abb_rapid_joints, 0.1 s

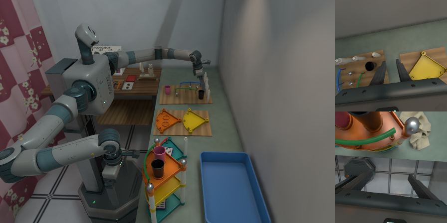R joints 82 96 -71 117 95 -99 21, 384 -579 256, 0 0 -100, 0 -100 0, 128. L joints 77 53 -71 89 72 -84 37, 723 410 189, 30 1 -95, 6 -100 1, 37. Torso joints 753. Base. Camera 668 -1091 1031, -12 80 -59, 99 14 -2
T_ROB_R: MoveAbsJ [81.8,95.8,-71.3,116.5,95.4,-99.0,21.3], vmax, fine, tool0;
T_ROB_R: g_MoveTo 128.0;
T_ROB_L: MoveAbsJ [76.6,53.4,-70.8,88.8,71.5,-83.6,36.6], vmax, fine, tool0;
T_ROB_L: g_MoveTo 36.7;
Set_torso [752.8];
Set_base [0.0,0.0,0.0];

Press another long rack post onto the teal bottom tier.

T_ROB_L: MoveAbsJ [76.2,55.7,-69.6,80.2,72.5,-81.4,27.2], vmax, fine, tool0;
Set_base [0.0,-0.1,0.0];
